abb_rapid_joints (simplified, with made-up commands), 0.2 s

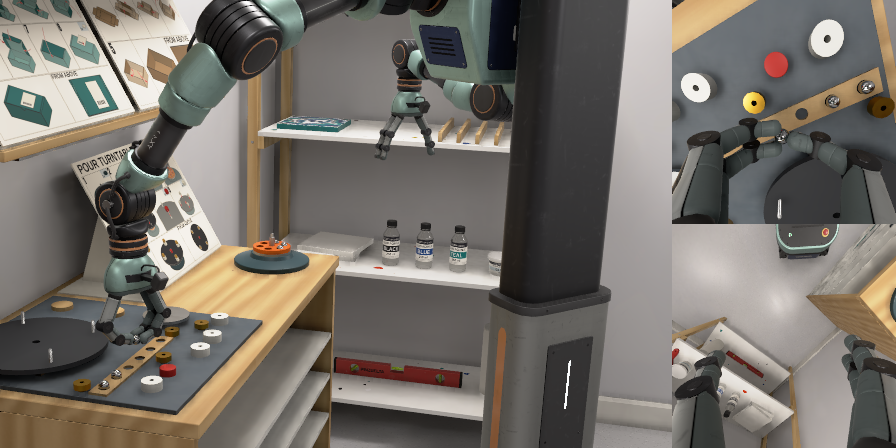R joints 37 -7 72 -6 -109 -88, 594 -180 227, 0 0 -100, 0 100 0, 126, tips 0 -75 146, 12 74 147, -12 74 147. L joints -52 70 70 97 -38 -106, 130 663 43, -4 -2 -100, -29 96 -1, 4, tips 0 12 129, 12 -11 131, -12 -9 130. Torso joints 936. Base. Camera -1189 1090 595, 83 -50 -25, -51 -86 3
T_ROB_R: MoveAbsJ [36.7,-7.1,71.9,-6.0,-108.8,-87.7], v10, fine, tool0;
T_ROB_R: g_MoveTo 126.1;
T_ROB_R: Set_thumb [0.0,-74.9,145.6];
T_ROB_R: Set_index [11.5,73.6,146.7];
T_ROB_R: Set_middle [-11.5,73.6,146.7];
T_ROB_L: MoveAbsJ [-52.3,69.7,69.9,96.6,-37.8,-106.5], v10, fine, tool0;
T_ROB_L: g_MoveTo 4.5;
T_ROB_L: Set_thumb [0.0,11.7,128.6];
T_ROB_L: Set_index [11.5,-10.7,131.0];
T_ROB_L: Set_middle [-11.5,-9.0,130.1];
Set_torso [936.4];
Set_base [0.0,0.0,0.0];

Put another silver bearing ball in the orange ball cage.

T_ROB_R: MoveAbsJ [36.7,-7.2,72.0,-6.1,-108.8,-87.7], v10, fine, tool0;
T_ROB_L: MoveAbsJ [-49.7,70.7,77.7,86.1,-41.6,-89.1], v300, fine, tool0;
T_ROB_L: g_MoveTo 0.0;
T_ROB_L: Set_thumb [0.0,8.4,127.1];
T_ROB_L: Set_index [11.5,-5.9,128.6];
T_ROB_L: Set_middle [-11.5,-5.8,128.4];
Set_base [0.1,-0.1,0.0];
